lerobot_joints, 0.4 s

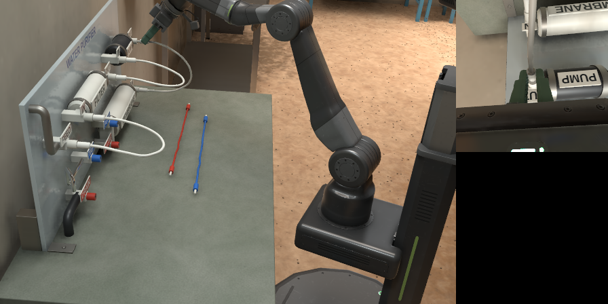R joints 6 41 36 19 68 -30, 793 -65 264, 58 25 -77, -40 92 1, 12. Torso joints 292. Base. Camera -177 1373 890, 36 -78 -52, -90 -44 5
{"j1.pos": 5.6, "j2.pos": 41.1, "j3.pos": 36.2, "j4.pos": 19.5, "j5.pos": 68.4, "j6.pos": -30.4, "grip.pos": 11, "t1.pos": 292.3, "forward.pos": 0.0, "left.pos": 0.0, "turn_left.pos": 0.0}

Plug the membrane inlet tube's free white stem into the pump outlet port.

{"j1.pos": 5.1, "j2.pos": 42.4, "j3.pos": 35.0, "j4.pos": 19.8, "j5.pos": 66.6, "j6.pos": -30.4, "grip.pos": 0, "t1.pos": 292.4, "forward.pos": -0.2, "left.pos": -0.1, "turn_left.pos": 0.0}
